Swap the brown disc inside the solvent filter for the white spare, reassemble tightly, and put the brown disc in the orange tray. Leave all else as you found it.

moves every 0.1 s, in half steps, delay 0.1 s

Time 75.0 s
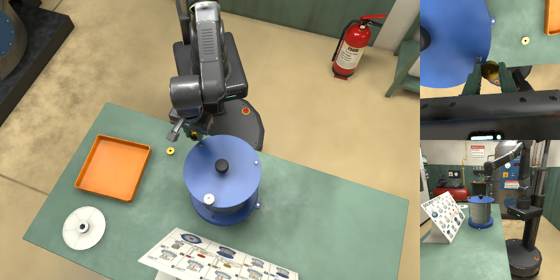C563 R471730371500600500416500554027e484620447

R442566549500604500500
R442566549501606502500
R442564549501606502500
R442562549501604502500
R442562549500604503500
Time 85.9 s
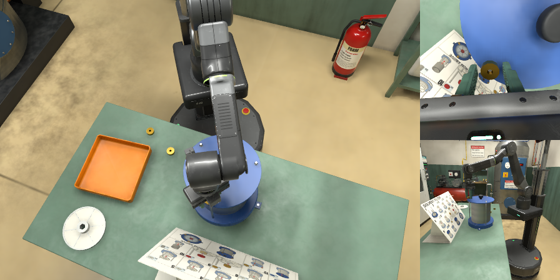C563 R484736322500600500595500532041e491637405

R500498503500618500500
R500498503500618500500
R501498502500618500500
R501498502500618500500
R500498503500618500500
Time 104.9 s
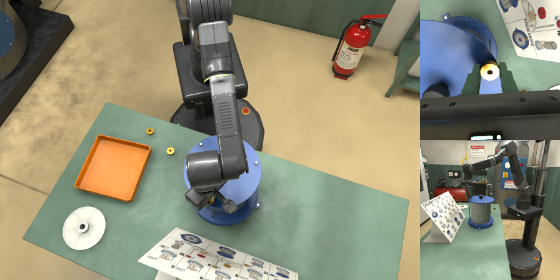C563 R484735322500600500443500418029e491637406

R501496502500384500500
R501496502500382500500
R501496502499382498500
R501496502500382500500
R501496502500382500500
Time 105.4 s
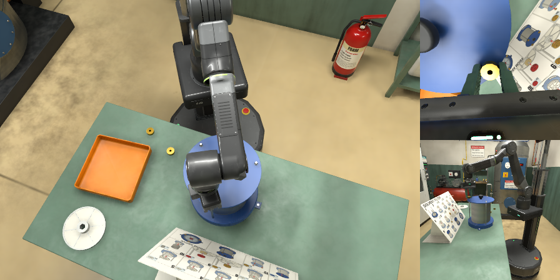C563 R484735322500600500548500412029e491637406

R501496502502382499500
R501494502502382499500
R501494502500382500500
R501494502500382500500
R501494502499380498500
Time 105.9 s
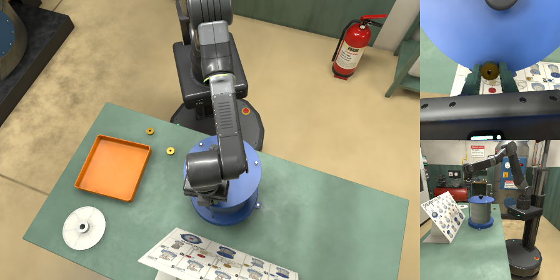C563 R484735322500600500600500504029e491637406

R501494502499380498500
R501494502500382500500
R501494502500382500500
R501494502500382500500
R501492502500382500500
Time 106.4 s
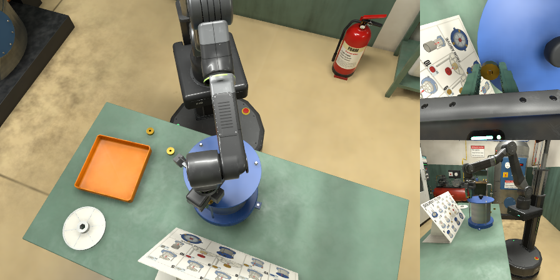C563 R484735322500600500540500592029e491637406

R501492502502382499500
R501492502502382499500
R501492502500382500500
R501492502500382500500
R501492502500382500500
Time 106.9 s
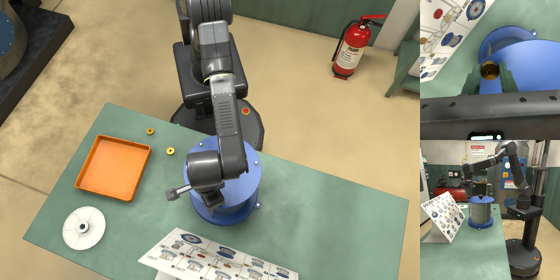C563 R484734322500600500436500577029e491637406

R500496503500382500500
R500498503500390500500
R500498503500430500500
hold
hold
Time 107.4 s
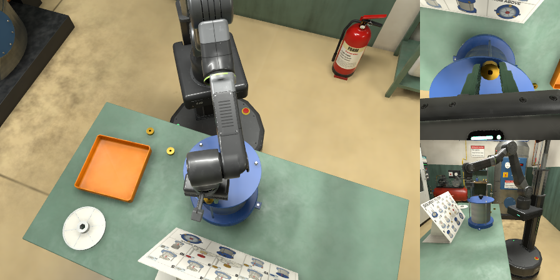C563 R484734322499600500401499512029e491636406

hold
R500474503500504500500
R494450509500512500500
R467446543500528500500
R438458577500544500500
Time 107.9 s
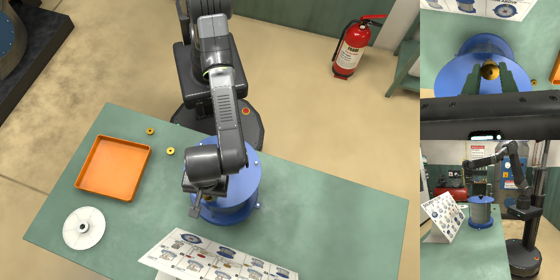C563 R481726325499600500403499523029e489633411

R424466595499550498500
R422468599500550500500
R424470601503552500500
R422474602503552500500
R421486601501554502500
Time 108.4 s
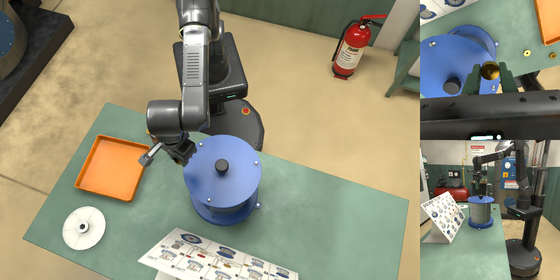C563 R460718351500600500424500565029e482623434

R421502601501556502500
R424524598501558502500
R427544596500560500500
R434566585500558500500
R440584576501554502500
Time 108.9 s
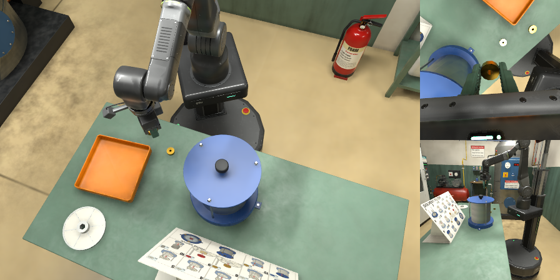C563 R440727377501600499469501595029e478620446

R445594570501552502500
R447596568501552502500
R448598567501552502500
R448600567501552502500
R450600566501550502500
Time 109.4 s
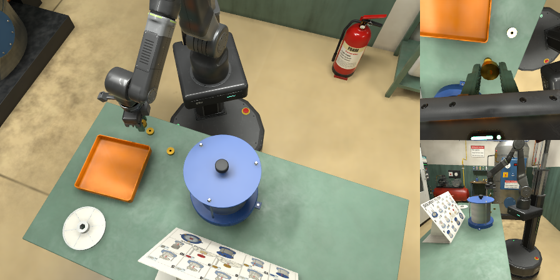C563 R425753395501600500518500598029e467623437

R450598566501550502500
R448598567501552502500
R448598564501552502500
R457592556500546500500
R467582543498540501500
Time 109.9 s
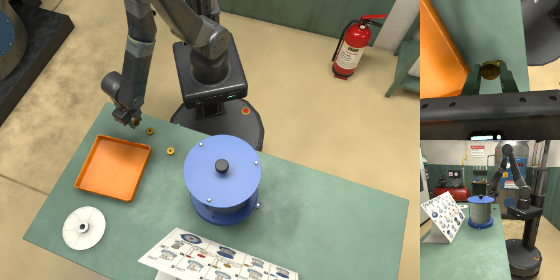C563 R411779412501600500560499580029e444635424

R482564526500524503500
R494546509501510502500
R501534502
R502528499
R501516502
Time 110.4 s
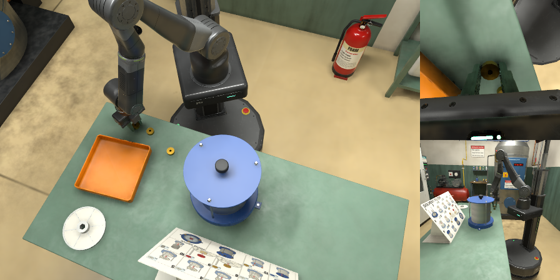C563 R409792415500600500569500572029e434644416

hold
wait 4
R503498500
hold
R502500499
R502500499
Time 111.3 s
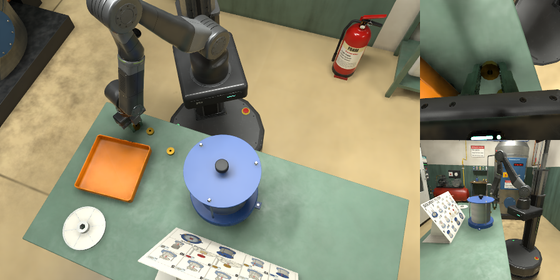C563 R409793415500600500569500572029e433645416

hold
hold
R501500502500500500518
hold
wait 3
R503498500
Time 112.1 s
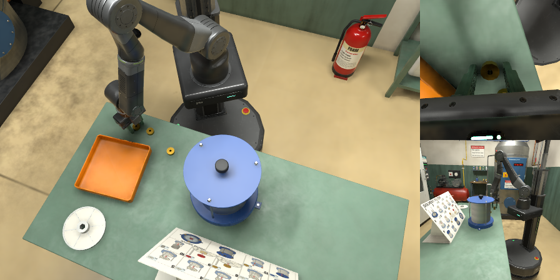C563 R409793415500600500569500572047e433645416

R503484500
R501460502500502500500
R516438488500508500500
R545424466500518500500
R567418446500524500503
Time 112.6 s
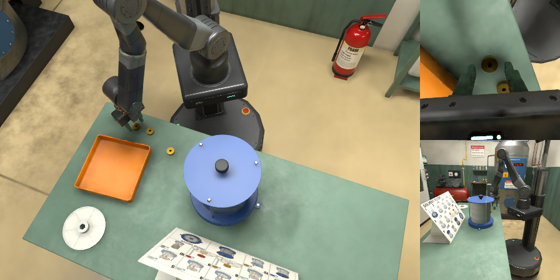C563 R411783413500600500572500569047e445636422

R577420439500526500500
R579422435500528500500
R580422434500528500500
R580422434499526498500
R580422434499526498500
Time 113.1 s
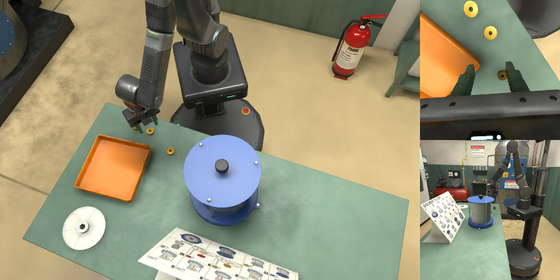C563 R432761396499600500587500549050e469624433

R580422434499528498500
R582422433499528498500
R580422434499526498503
R580422434502526499500
R581422431502528499500
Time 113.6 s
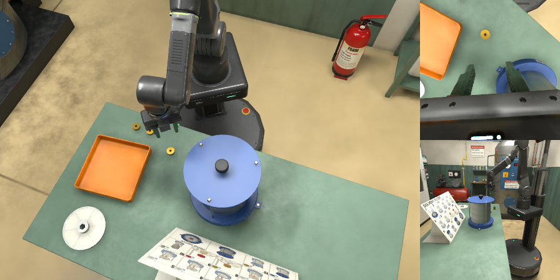C563 R454740379499600500597501525050e481620444

R581422431499528498500
R580422434499526498500
R580422434499526498500
R581422431499528498500
R579422432499528498503
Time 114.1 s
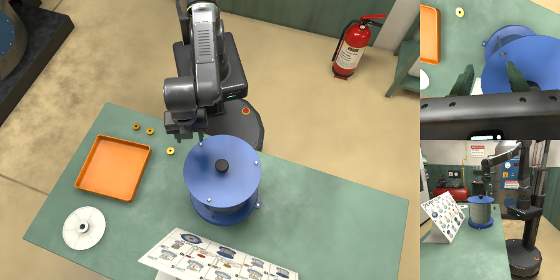C563 R476719361499600500600501500053e486621443

R579444435502530499500
R576480437502536499500
R558530454499536498504
R527584479499532498500
R505602496499522498500
